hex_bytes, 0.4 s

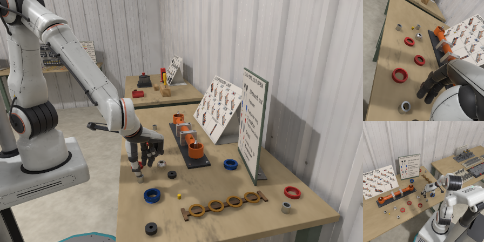R -156 469 712, -1 100 0, 30 0 95, 46, tips 21 33 177, 34 100 178, 9 100 178, -14 57 94, -31 55 84. Base. Camera 549, -1 38 93, 100 3 0

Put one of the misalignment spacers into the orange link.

87E82E892800800800AA3800800800800800800800800800800800800800800800800800800
